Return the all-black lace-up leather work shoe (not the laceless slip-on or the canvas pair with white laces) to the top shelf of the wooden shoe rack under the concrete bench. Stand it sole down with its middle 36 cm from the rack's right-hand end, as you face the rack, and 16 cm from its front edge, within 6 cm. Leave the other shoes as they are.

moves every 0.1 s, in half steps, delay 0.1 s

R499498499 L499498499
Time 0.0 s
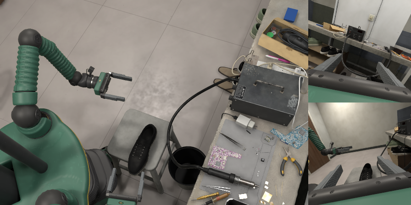C562 R444824338515510598599503484110e419749235 L439829439597507475476490403110e349751459

B499502495
B495509484
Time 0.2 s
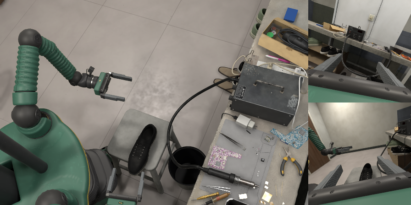C562 R444824337515510598599503484110e419749235 L440830439597507475476490403110e349751459

R499496501 L499496501 B490518469
B485526455
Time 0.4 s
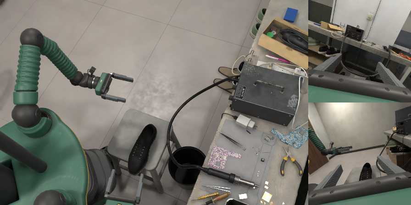C562 R442824335519510598598503481110e416749234 L441830437596508472473491404110e350751461

B482533443
B480537435
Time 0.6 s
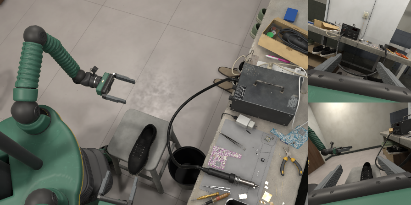C562 R436824333526510596596503474110e403749234 L442829434593507465465490407110e353751464

B480539432
B480538433
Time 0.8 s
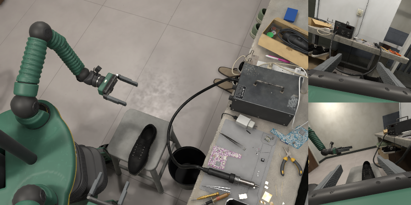C562 R430824331534510594594503466110e385749235 L444829431590507457458490410110e359751469

B481535437
B483531444
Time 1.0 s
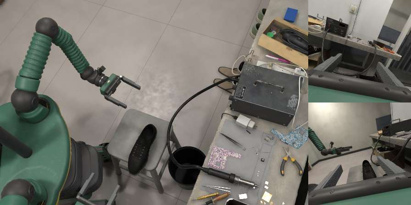C562 R419824328546510588589503454110e367749238 L446829426584507446447490416110e365751473

B487525455
B491517470
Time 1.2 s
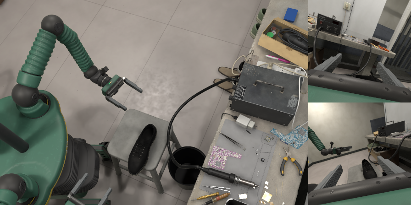C562 R413824327551510585586502448110e351749241 L447829423580507441441490420110e371751476

B495508485
B499503495
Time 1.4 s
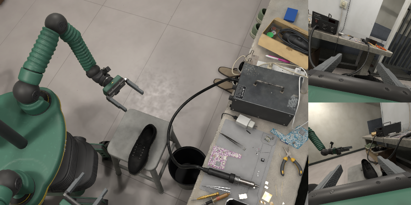C562 R409824328556510582582502444110e343749244 L448830421577507436437490423110e374751478

B500505496
B499512492
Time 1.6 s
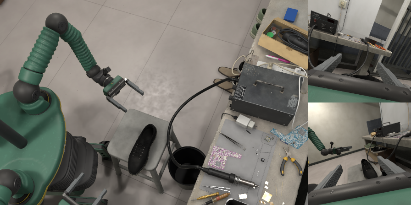C562 R408824327556510582582503443110e341749245 L448829420576507436436490423110e375750478

B498519487
B498524483
